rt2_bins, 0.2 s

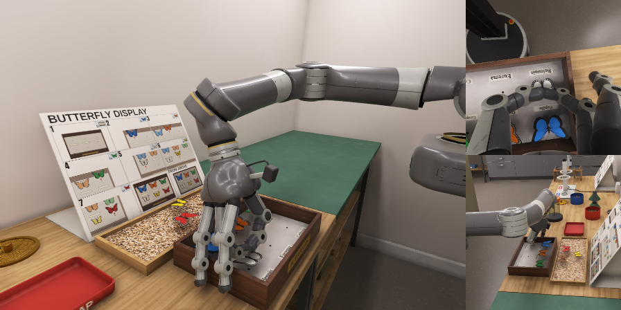R 367 436 852, -38 2 -92, 10 100 -2, 0, tips 0 -10 158, 30 94 176, 0 7 160, -30 95 177. Base. Camera 132 819 1156, 57 -78 -26, -80 -60 5

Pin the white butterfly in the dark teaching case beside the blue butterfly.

0 128 128 126 128 128 128 255 128 128 128 128 128 128 128 128 128 128 128 128 128 128 128
